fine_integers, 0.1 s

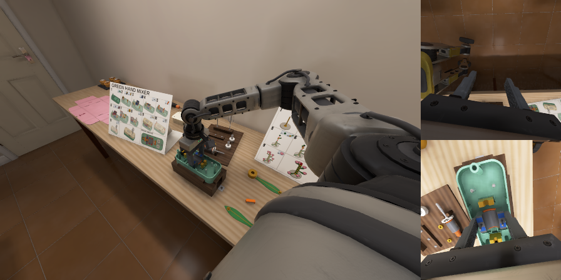R 427 -248 116, 0 0 -100, -26 97 0, 55. L 330 200 344, 0 0 -100, 100 0 0, 60. Base. Head -40 42. Camera 105 -53 547, 57 -47 -67, -64 -77 0
42723,-24847,11613,-4150,31138,31,5476,33024,19980,34385,-22207,-22212,5,5968,0,0,0,-6913,7340

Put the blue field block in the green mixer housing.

42734,-24838,11130,-4145,31121,38,4464,33008,19990,34389,-22208,-22213,5,5968,0,-2,-2,-6894,7340
